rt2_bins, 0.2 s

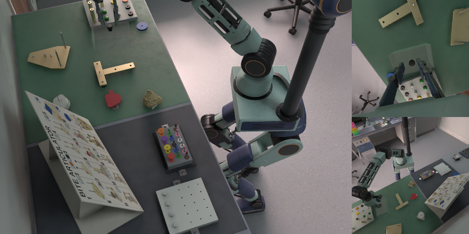R 590 -270 121, -1 0 -100, 99 13 -1, 42. Base. Camera 325 976 1138, 0 -60 -80, -100 1 -1

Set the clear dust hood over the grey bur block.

0 130 126 124 128 128 128 178 128 128 128
